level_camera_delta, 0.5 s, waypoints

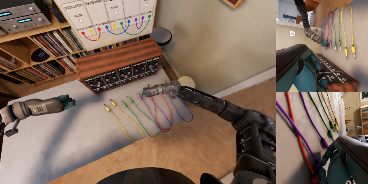R 64 648 272, -27 78 56, -89 1 -45, 1, tips 16 33 106, 19 56 109, 6 43 68, -10 40 60. L -346 438 137, 4 75 66, -100 1 6, 14, tips 17 -27 107, 17 -67 108, 6 -43 75, -10 -40 66. Base. Head -5 68. Camera 1516, 0 93 37, 100 0 0

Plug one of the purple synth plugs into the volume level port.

R492504481500500500499t501501499i501496498m500500498r500500498 L500500499500500500501t500500500i500500501m499500499r500500500 B500500500
